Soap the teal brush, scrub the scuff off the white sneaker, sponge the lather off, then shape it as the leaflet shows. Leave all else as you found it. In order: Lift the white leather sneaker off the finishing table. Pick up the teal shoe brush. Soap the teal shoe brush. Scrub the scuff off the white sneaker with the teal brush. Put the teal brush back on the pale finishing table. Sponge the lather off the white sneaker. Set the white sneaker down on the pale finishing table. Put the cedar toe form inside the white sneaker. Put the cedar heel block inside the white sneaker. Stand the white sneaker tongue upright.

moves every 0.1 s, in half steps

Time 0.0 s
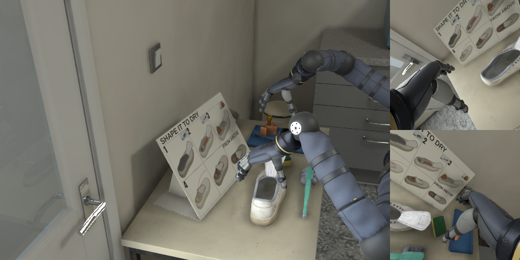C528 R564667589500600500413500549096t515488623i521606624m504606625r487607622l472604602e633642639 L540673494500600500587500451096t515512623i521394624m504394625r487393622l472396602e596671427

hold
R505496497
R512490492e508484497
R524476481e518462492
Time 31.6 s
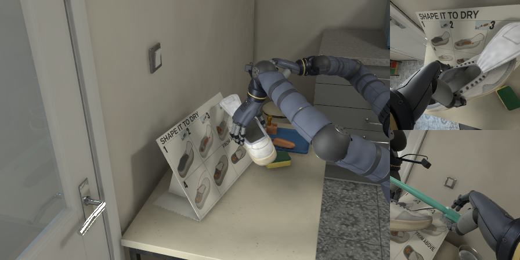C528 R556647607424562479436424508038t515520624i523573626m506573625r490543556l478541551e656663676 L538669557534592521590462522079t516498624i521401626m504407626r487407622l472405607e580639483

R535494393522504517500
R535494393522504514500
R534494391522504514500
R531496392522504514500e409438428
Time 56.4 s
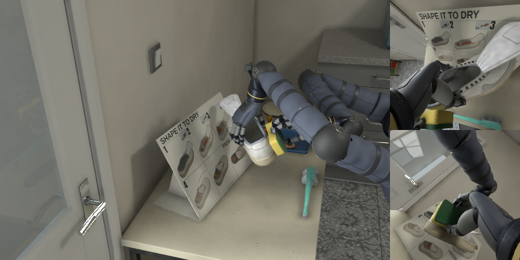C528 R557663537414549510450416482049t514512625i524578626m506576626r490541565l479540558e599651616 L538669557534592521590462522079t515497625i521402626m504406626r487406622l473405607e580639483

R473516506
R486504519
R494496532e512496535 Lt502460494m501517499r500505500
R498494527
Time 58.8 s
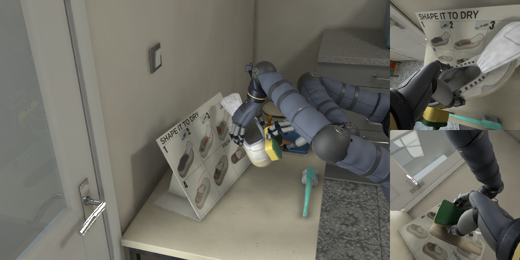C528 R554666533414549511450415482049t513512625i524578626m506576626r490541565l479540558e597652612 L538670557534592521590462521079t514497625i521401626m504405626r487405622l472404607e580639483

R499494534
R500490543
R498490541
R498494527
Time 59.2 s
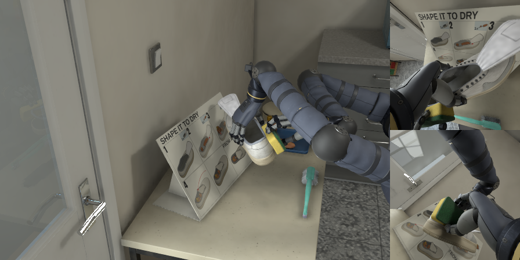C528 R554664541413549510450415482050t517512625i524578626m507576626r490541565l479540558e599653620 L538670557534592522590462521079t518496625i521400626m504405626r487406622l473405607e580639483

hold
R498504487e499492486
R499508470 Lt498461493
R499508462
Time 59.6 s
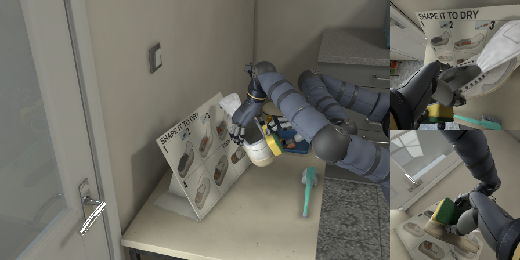C528 R554665537414549510450415482049t514512625i524578626m506576626r490541565l479540558e599652618 L538670557534592521590462521079t515497625i521401626m504405626r487405622l472405607e580639483

R500508460
R501506474
R501502496
R501496517 Lt505460494r500507501
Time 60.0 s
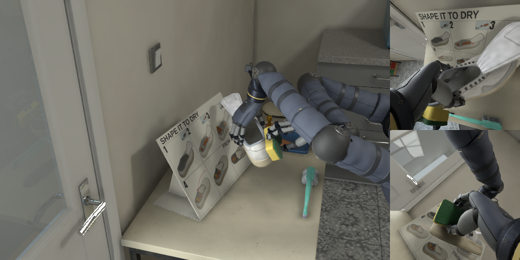C528 R554666533414549510450415482049t513512625i524578626m506576626r490541565l479540558e597653612 L538670557534592522590462521079t513497624i521401626m504405626r487405622l472404606e580639483

R501492533
R498492541e513494543
R497492543
R496494529
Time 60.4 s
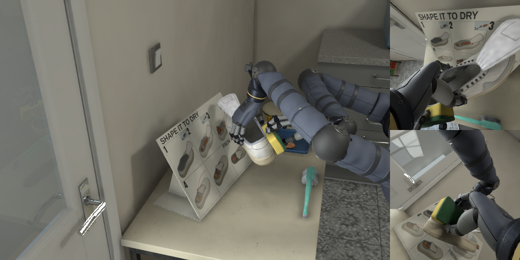C528 R554664541414549510450415482050t517512625i524578626m507576626r490541565l479540558e599652620 L538669557534592522590462521078t519496625i521401626m505406626r488406622l473406607e580639483

R496498510 Lt497460493m500517499r500505500
R498504487
R499508470
R499510462
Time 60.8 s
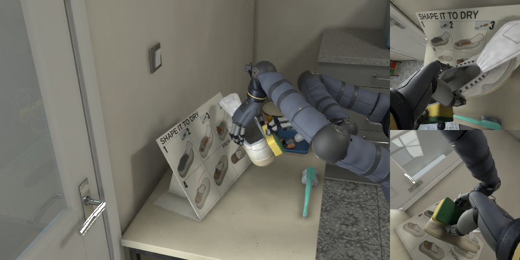C528 R554665537414549510450415482049t515512625i524578626m506576626r490541565l479540558e599653618 L538670557534592521590462521079t515496625i521401626m504405626r487405622l472405607e580639483

R499508462e490500460
R501504474e496496475
R501500493
R501498517
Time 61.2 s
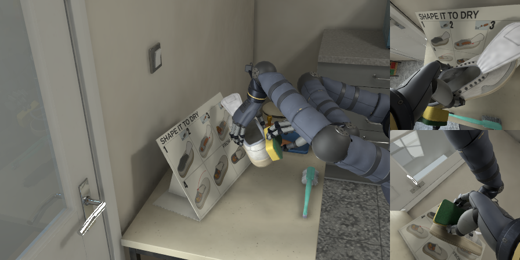C528 R554666533414549510450416482049t513512625i524578626m506576626r490541565l479540558e597652612 L538670557534592522590462521079t513497624i521401626m504405626r487405622l472404606e580639483

R499494534 Lt504460494l500502501
R498492541
R498490541
R496494529
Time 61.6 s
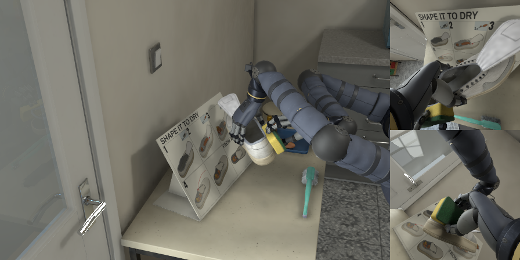C528 R554664541414549510450415482050t517512625i524578626m507576626r490541565l479540558e599653620 L538669557534592522590462521078t519497625i521401626m504406626r487406622l472405607e580639483

R496500510 Lt498460493l500503501
R498504487e498494485
R499508470
R499508462 Lt498460493r500506500l500499500
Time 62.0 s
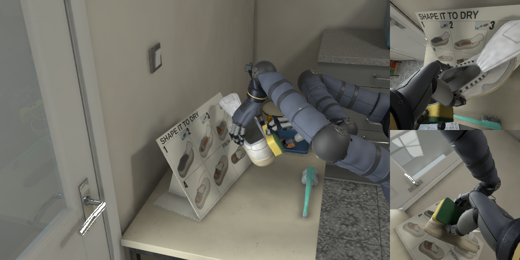C528 R554665537414549510450415482049t514512625i524578626m506576626r490541565l479540558e599652618 L538670557534592521590462521079t515497625i521401626m504405626r487405622l472406607e580639483

R499508462
R501506474
R501502493
R501496517 Lt504460494l501503501
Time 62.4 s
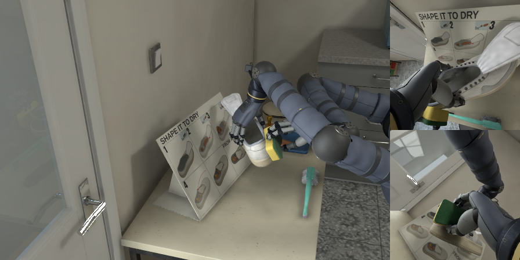C528 R554666533414549511450416482049t513513625i524578626m506576626r490541565l479540558e597653612 L538670557534592522590462521079t513497624i521401626m504405626r487405622l472403606e580639483

R502492531e509492532
R509490524
R518486510
R533474505
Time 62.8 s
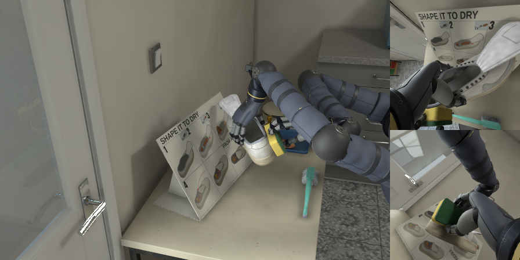C528 R557663537414549510450416482050t515512625i524578626m507576626r490541565l479540558e598651616 L538669557534592521590462521079t517497625i521401626m504406626r487406622l473406607e580639483

R548460512
R552446529500500503500
R547440547e529464546
R539442553500500503500
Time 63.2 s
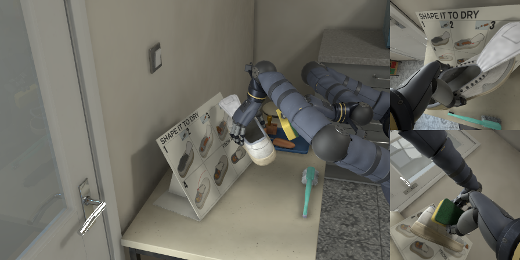C528 R567652544413548510451415482050t515512625i524578626m507576626r490541565l479540558e602646622 L538669557534592521590462522079t517497625i521401626m504406626r487406622l473406607e580639483

R531450546500498503500
R522464530500500503500 Lt499460493m501516499r501507501l499501501
R514478518500500503500
R508488507
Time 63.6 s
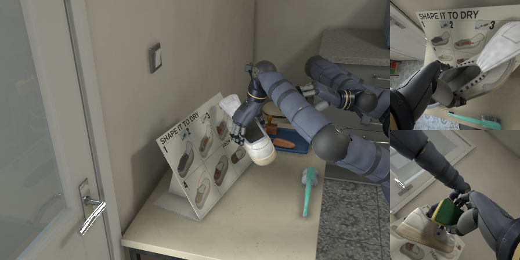C528 R571645550412546509453414481050t515512625i524578626m507576626r490541565l479540558e607643629 L538669557534592521590462522079t516497625i521401626m504406626r487406622l472405607e580639483

R503496503
Lr500505500l501503501
hold
R500500500
R499502504501498498500 Lr501506500l500501500
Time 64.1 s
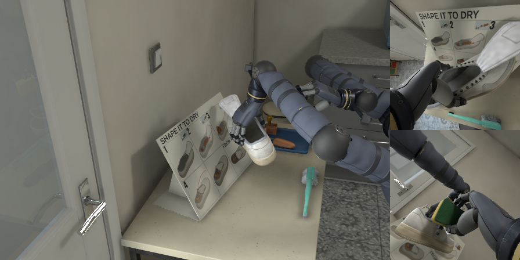C528 R571645551412546509453414481050t515512625i524578626m507576626r490541565l479540558e607643630 L538669557534592521590462522079t516497625i521401626m504406626r487406622l473406607e580639483

R498506509504494495500
R494514516509486489500
R492520525513480485500
R491526532514476483500e539530580 Lt498459493i500510502
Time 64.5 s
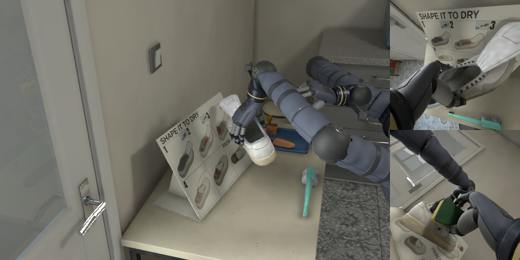C528 R570648554415552505449419472050t515512625i524578626m507576626r490541565l479540558e611646639 L538669557534592521590462522079t516497625i521401626m504406626r487406622l473407607e580639483

R491528535514474481500
R491530535514474481500
R492534536514472481500
R494536537516472482500
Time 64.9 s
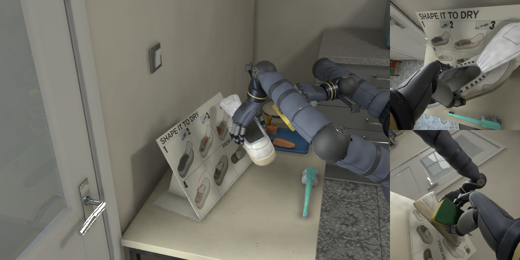C528 R568655561423564495445431452050t515512625i524578626m507576626r490541565l479540558e621654655 L538669557534592521590462522078t515497624i521402626m504406626r487406622l473406607e580639483

R495536539516472482500
R498538538514472481500
R500540540514472481500
R500542540514472481500
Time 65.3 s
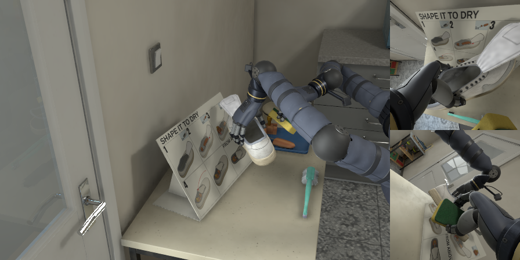C528 R568665570437576488449447432050t515512625i524578626m507576626r490541565l479540558e634661666 L538669557534592521590462522078t515497624i521402626m504406626r487406622l473406607e580639483

R500544540514472481500
R501546541516470482500
R501546541516470482500
R500546540516472482500
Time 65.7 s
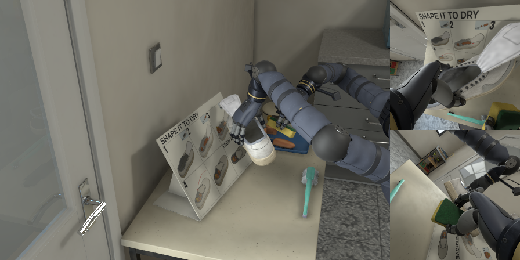C528 R568676579451586485459462417050t515512625i524578626m507576626r490541565l479540558e642665671 L538669557534592521590462522078t515497624i521402626m504406626r487406622l473406607e580639483

R500546540516472482500
R500546540516470482500
R501548538514470483500
R502548537514470483500e490514496 Lt500460494r500507501l499501501
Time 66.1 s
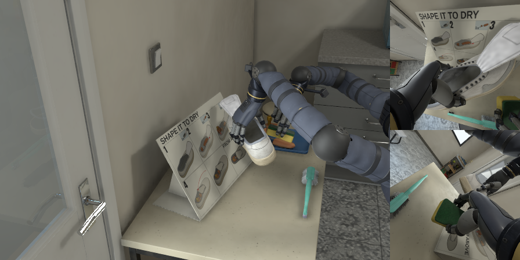C528 R569687588466593485475476406050t515512625i524578626m507576626r490541565l479540558e642670672 L538669557534592521590462522078t515497624i521402626m504406626r487406622l473406607e580639483

R500548537516470482500e484510494
R499548534516472482500e475510489
R499550531517472483500e474508488 Lr501506500l500504501
R499550526517472483500 Ll501505502
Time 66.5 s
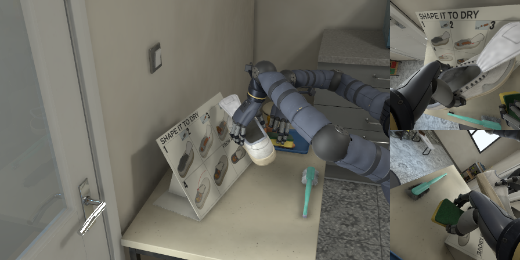C528 R569698595481598491494489401050t515512625i524578626m507576626r490541565l479540558e638673670 L538670557534592521590462522079t516497625i521402626m504406626r487406622l472406607e580639483

R499550523517472483500
R498550517516472482500 Ll500501500
R497550513514472483500 Lr500506501l500503501
R498548509513478488500
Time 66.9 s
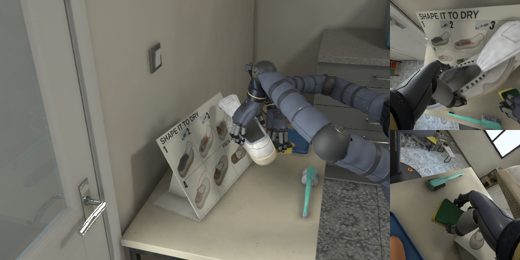C528 R569709599495600499514500401050t515512625i524578626m507576626r490541565l479540558e630675666 L538669557534592521590462522078t518498625i521402626m504407626r487407622l472406608e580639483

R500550503509484492500 Lt497459493l501502501
R500548500504492495500e488512492
R500544500e496510499
R500534500 Lt496459493r501504500
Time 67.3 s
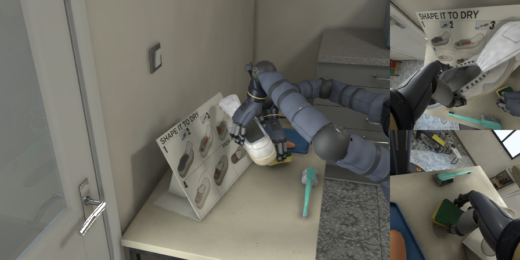C528 R569719600498600502519502402050t515512625i524578626m507576626r490541565l479540558e627678664 L538670557534592521590462522078t517498625i521402626m504407626r487407622l472406607e580639483

R500524500502500501500t500504500
R501512498t500501500i500502500m500502500l500500501
R503504500t500494500i500509500m500510500r500500501
Rt500490500i500513500m500515500 Lr500505500l501504501
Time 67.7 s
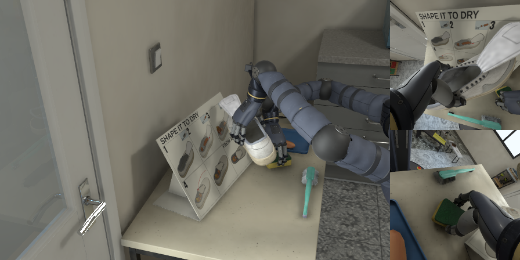C528 R569722600498600502519503402059t515509625i524584626m507583626r490541565l478540559e627679664 L538669557534592521590462522078t516498625i521402626m504406626r487407622l472406607e580639483

Rt500491499i500512499m500513499
hold
Ri500502500 Lr501506500l500500501
hold
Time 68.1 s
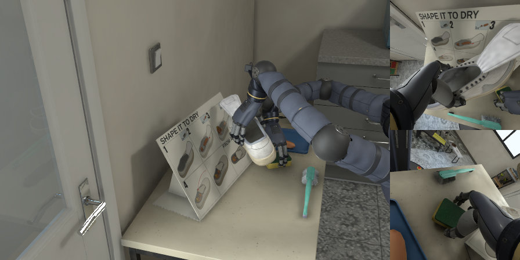C528 R569722600498600502519503402076t515501624i524593625m507593625r490541566l478540559e627679664 L538669557534592521590462522078t515497624i521402626m504406626r487406622l472405607e580639483

Rm500499500
Lm502515499l501506502
hold
R500498500 L501498498l501504502
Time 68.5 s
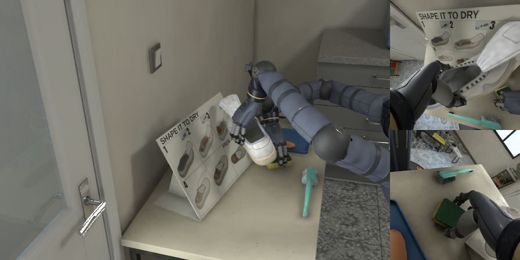C528 R569722600498600502519503402076t515501624i524592626m507592625r490541566l478540559e627679664 L538669557534592521590462522078t516498624i521403626m504407626r487407622l472406607e580639483

R501488498 L504502493502504501500r500504501l501502501
R501474498t500497501i500503500m500504500 L509508484503508505500
R501462498t500489500i500512499m500512500 L518518468504514511500t496458493r500506501l500503501
R501456498500502500500t500487499i500513499m500514500 L527526451502520515500
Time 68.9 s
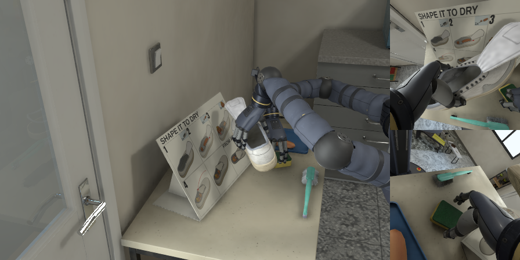C528 R569717600498600502519503402084t515497625i524596626m507596625r490541566l478540559e627678664 L540672554531593520592465516078t516498624i521403626m504407626r487407622l472405607e580641476

R503464500500506500500 L530534441503526518500r501505500
R502478504503510500500 L531538440503528518500
R501484514504518501500 L532544445498530520500e520522416
R500482524505526504500 L528546456496528520500
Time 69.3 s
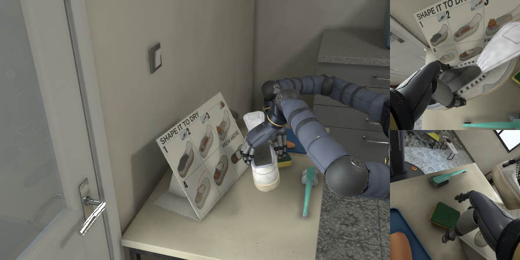C528 R569711602498600505508505400096t515488623i524606624m507606625r490541566l478540559e629675665 L546683540519597514598481493078t516498624i521403626m504407626r488407622l472406607e583646456

R500480537506532505500 L528552471493528520500
R500478545506534505500 L526560486492528522500
R500478548506532505500e538484520 L520570496490526521500
R500480545505528504500e534484516 L514572502491522516500
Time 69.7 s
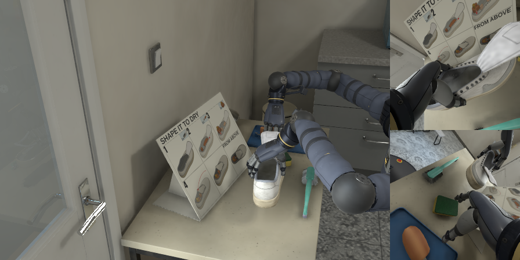C528 R569706612495599510484509402096t514487623i524606624m507606625r490541566l478540559e637672670 L551697536506600504597496474078t516498624i521403626m504407626r488407622l472406607e584652448

R501486535503520503500e525488511 L509566502494518513500
R500492521502512501500 L504558501498512509500
R501496508 L503550500499506504500
L503542500
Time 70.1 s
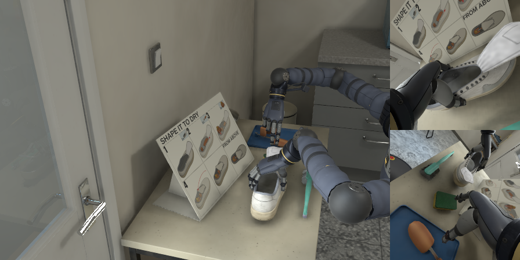C528 R569704616496599511476510403096t514487623i524606624m507606625r490541566l478540559e641671672 L551709537500600501594500467078t516498624i521403626m504407626r488407622l472406607e583658447

L502532501
L500524500t497468497i500506501m500511499r500504500l501502501
L500512500t499489500i500502500m500504500r500501500l500501500
L501502498500500500500t500501500i500499500m500499500r500499500l500499500
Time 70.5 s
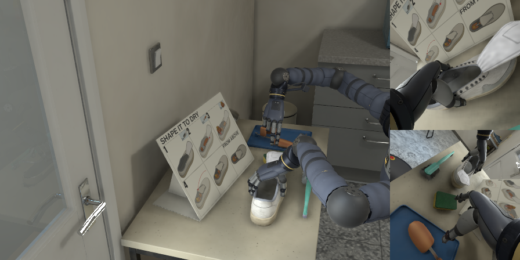C528 R569704616496599511476510403096t514487623i524606624m507606625r490541566l478540559e641671672 L551715537500600502594500467079t516499624i521403626m504406626r487406622l472406607e582661447

Lt500502500i500497500m500498500r500498500l500498499
Lt500503500i500497500m500497500r500497500l500498499
Lt500503500i500498500m500496500r500495500l500496498
Lt499510499i500498499m500493500r500493500l500494497
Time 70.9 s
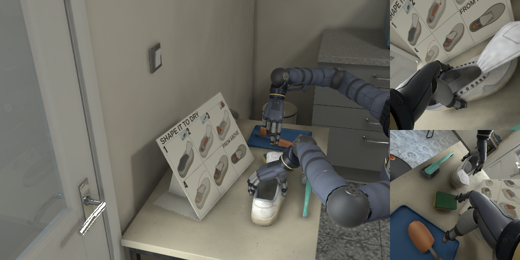C528 R569704616496599511476510403096t514487623i524606624m507606625r490541566l478540559e641671672 L551715537500600501594500467088t516503624i521398625m504403626r487403622l472404606e582661447

Lt499508499i500497499
Lt499504500i500495499
Li501495498
Lr500499500
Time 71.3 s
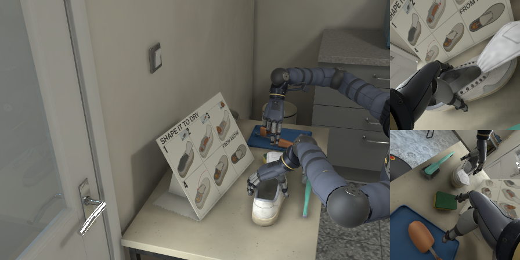C528 R569704616496599511476510403096t514487623i524606624m507606625r490541566l478540559e641671672 L551715537500600501594500467096t515510624i521394624m504398626r487398622l472399604e582661447

Li500499500
Lt500499500
Li500503501
Li500505501
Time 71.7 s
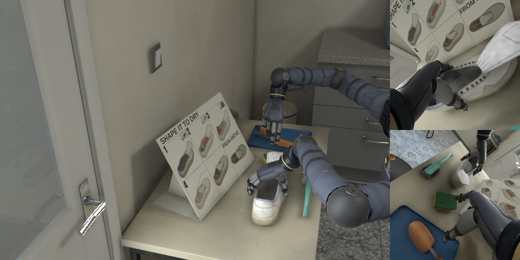C528 R569704616496599511476510403096t514487623i524606624m507606625r490541566l478540559e641671672 L551715537500600501594500467096t515508624i521395624m504398626r487397622l472399604e582661447

Li500504501
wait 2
Ri499500500m499499500
Ri497500500m499485500
Ri494500500m498453485
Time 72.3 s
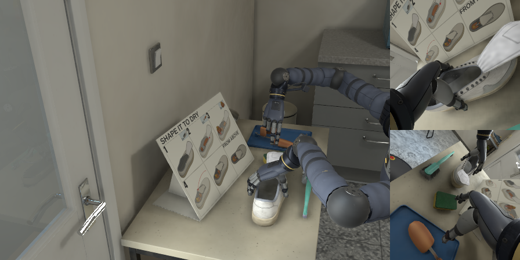C528 R569704616496599511476510403096t515487623i523606624m506603625r490541566l478540559e641671672 L551715537500600501594500467096t515508624i521398625m504398626r487397622l472399604e582661447

Ri493500499m499444465
Ri494500499m501456453
Rm501481463
hold
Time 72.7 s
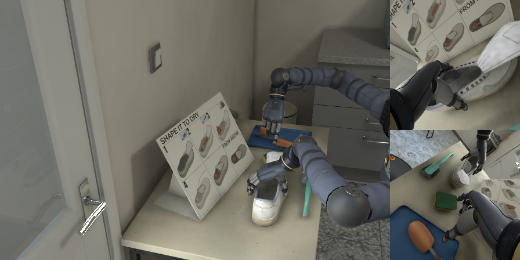C528 R569704616496599511476510403072t515487623i515605623m506545581r490541566l478540559e641671672 L551715537500600501594500467096t515508624i521398625m504398626r487397622l472399604e582661447

hold
hold
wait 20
R499498502502504501500t500508501i500484502 L500488500e503486503
R497498503502510501500t500512501i500481502 L500472500
